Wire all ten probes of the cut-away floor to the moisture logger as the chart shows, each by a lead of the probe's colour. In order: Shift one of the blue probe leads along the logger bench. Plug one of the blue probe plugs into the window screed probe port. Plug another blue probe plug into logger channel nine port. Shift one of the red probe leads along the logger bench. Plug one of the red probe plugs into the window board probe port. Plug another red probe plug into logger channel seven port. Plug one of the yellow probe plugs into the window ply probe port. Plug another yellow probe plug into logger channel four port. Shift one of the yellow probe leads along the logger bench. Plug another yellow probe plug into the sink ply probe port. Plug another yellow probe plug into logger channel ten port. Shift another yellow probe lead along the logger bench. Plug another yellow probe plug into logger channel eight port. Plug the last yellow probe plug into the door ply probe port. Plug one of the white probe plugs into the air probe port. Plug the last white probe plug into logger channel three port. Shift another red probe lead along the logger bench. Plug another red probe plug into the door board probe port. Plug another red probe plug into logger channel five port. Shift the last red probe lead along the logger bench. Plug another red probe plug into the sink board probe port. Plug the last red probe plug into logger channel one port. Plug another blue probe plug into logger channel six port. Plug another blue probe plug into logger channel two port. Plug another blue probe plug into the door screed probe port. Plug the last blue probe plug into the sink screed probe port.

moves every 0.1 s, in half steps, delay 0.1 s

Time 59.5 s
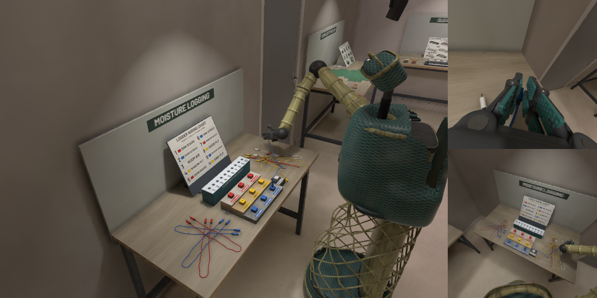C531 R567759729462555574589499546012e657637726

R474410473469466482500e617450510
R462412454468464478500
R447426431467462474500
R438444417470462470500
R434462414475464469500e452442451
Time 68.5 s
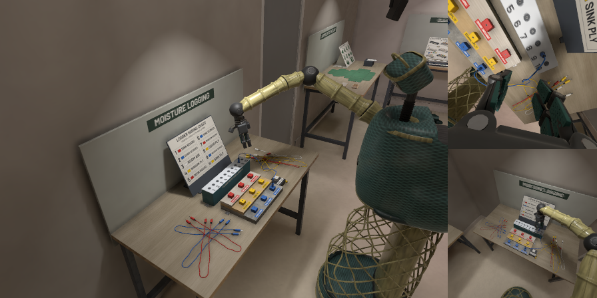C531 R523723635523597504484500599052e619632670

hold
hold
hold
hold
R521504505502496492500
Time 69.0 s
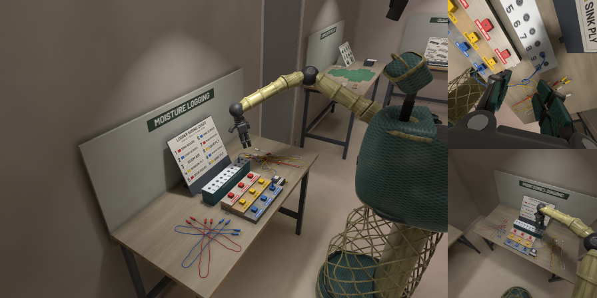C531 R522723636523597504484500599052e619632670

R547504511503490486500
R572504516505484481500
R592502520505480479500
R600504522507478479500
R602504523507478481500
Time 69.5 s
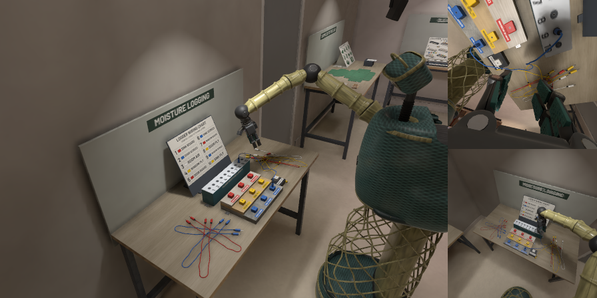C531 R543725640537592513469500595052e625628676

R600502520505478487500
R600500520504478491500
R602500523501480494500
R600504522500480498500
R598512522498480501500
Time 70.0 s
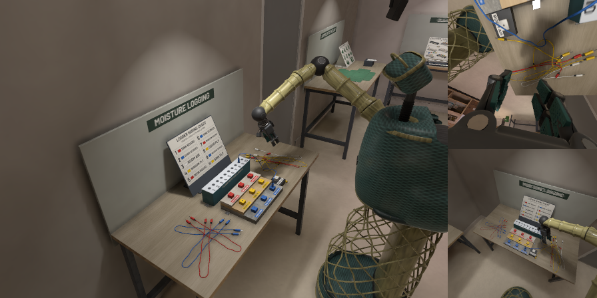C531 R570726646540589523450499587052e641621686

R596522521497480503500
R592536520494478507500
R584546518491478510500
R576558516487480513500
R570568515484480517500
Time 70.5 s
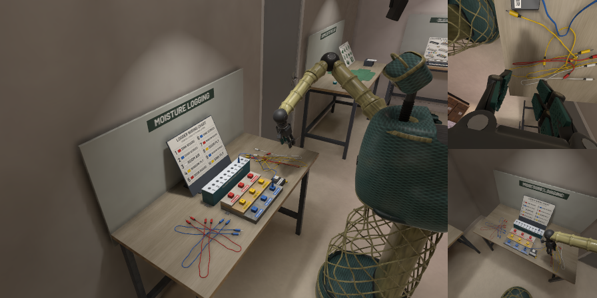C531 R595737650527593524434500575052e661623702

R562576515479480520500
R556582514476478521500
R551586512472478522500
R545586511467478525500
R536580511465480524500
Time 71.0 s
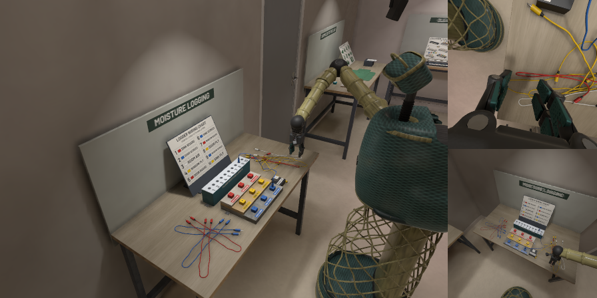C531 R610760654503600504420500559052e686642721

R530570511468484521500
R520554509475488517500
R511536505481492512500
R505518503490496508500
hold
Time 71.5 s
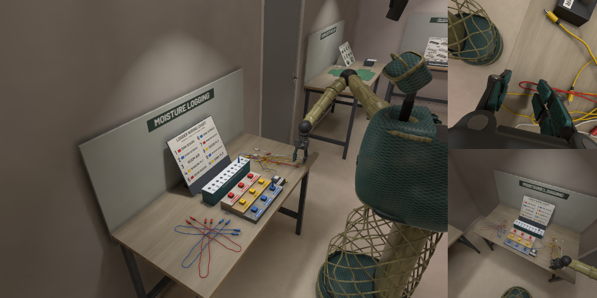C531 R615773656490598482414500551052e705658730

R500500498500500500500
hold
R498502500500500500467
R497514495496504501500
R494526490493508502500e491522502
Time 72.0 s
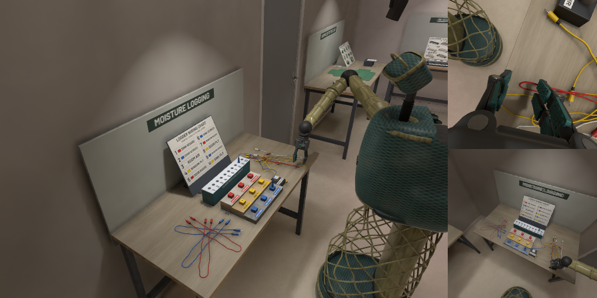C531 R615774655489598481414500552035e705659730

R491534486493510504500e491526504
R491538486493512504500
R494534490495508503500
R497528495
R500520498
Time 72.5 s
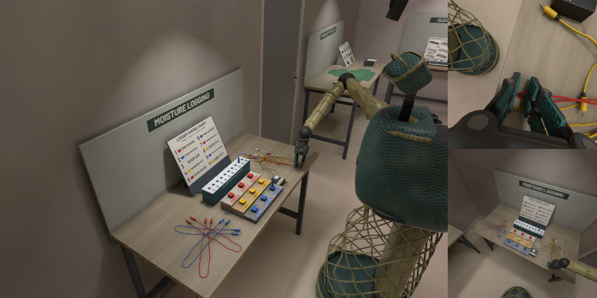C531 R613783653485596477418501558019e701665730

R500512500
R500506500
hold
hold
R500504500500500500491
R500504500500500500491
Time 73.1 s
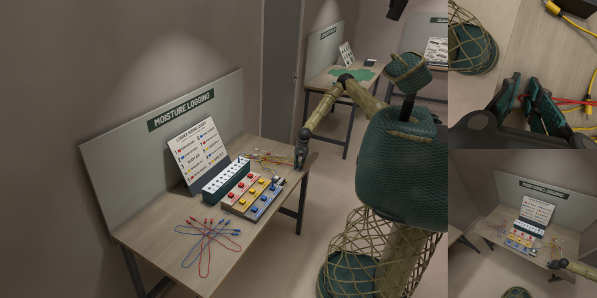C531 R613785652485596478418501558019e700665730

R500504500498500500491
R500502500498500500490
hold
hold
hold
